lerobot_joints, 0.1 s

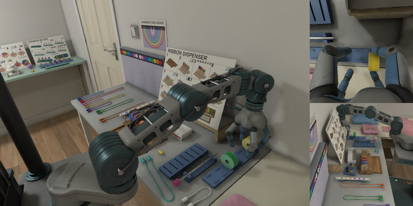R joints 36 -40 62 36 24 88 13, 700 -100 57, -10 -2 -99, 83 -55 -7, 82, tips 0 -49 157, 52 0 157, 0 51 157, -49 0 157. Torso joints 497. Base. Camera 157 -544 605, 33 82 -46, 91 -41 -9
{"j1.pos": 36.1, "j2.pos": -39.9, "j3.pos": 62.2, "j4.pos": 35.5, "j5.pos": 24.5, "j6.pos": 87.9, "j7.pos": 12.8, "grip.pos": 51, "thumb_x.pos": 0.0, "thumb_y.pos": -49.5, "thumb_z.pos": 157.4, "index_x.pos": 51.9, "index_y.pos": 0.0, "index_z.pos": 157.4, "middle_x.pos": 0.0, "middle_y.pos": 51.2, "middle_z.pos": 157.1, "ring_x.pos": -48.7, "ring_y.pos": 0.0, "ring_z.pos": 157.4, "t1.pos": 497.3, "forward.pos": 0.0, "left.pos": 0.0, "turn_left.pos": 0.0}

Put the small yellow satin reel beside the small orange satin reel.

{"j1.pos": 31.7, "j2.pos": -34.4, "j3.pos": 57.6, "j4.pos": 40.3, "j5.pos": 24.5, "j6.pos": 87.6, "j7.pos": 11.7, "grip.pos": 49, "thumb_x.pos": 0.0, "thumb_y.pos": -50.4, "thumb_z.pos": 157.5, "index_x.pos": 48.9, "index_y.pos": 0.0, "index_z.pos": 157.2, "middle_x.pos": 0.0, "middle_y.pos": 48.5, "middle_z.pos": 156.7, "ring_x.pos": -49.5, "ring_y.pos": 0.0, "ring_z.pos": 157.4, "t1.pos": 497.3, "forward.pos": 0.1, "left.pos": 0.0, "turn_left.pos": 0.0}
